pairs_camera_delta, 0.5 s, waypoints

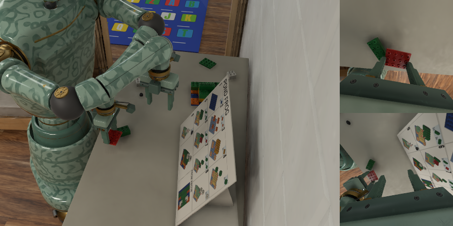R -32 -32 1195, 0 70 71, 93 27 -26, 61. L -212 74 1313, 0 71 71, -29 68 -68, 57. Base. Camera 1790, 0 -70 -71

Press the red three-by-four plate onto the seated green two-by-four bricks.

R: position x=-14 y=+4 z=+13 rotation rx=+0.0 ry=-1.1 rz=-1.1 | L: position x=+65 y=-118 z=+73 rotation rx=+0.2 ry=+16.8 rz=+16.9 grip=-10 | base forward=+0 left=+0 turn_left=+0.0
